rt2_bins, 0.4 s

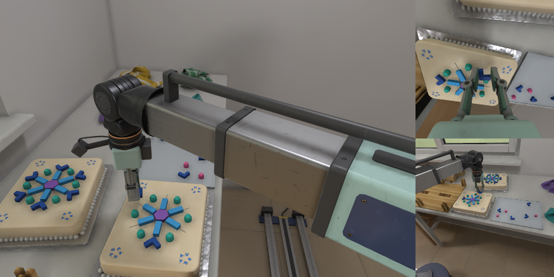R 693 273 93, 0 0 -100, 94 -34 0, 25. Base. Camera 208 379 538, 72 -44 -54, -51 -86 3

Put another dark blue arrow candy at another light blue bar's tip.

0 128 128 127 128 128 128 197 128 128 128
